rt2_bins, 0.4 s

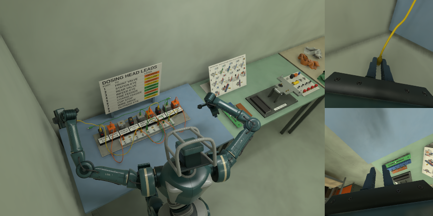R 441 -351 207, 1 -41 -91, 100 0 1, 20. L 482 690 305, 43 54 -72, -77 -19 -61, 13. Base. Camera -418 303 1451, 61 -18 -77, -21 -98 7

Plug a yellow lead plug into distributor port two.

0 128 128 128 128 128 128 209 123 133 213 143 70 128 230 128 128 128
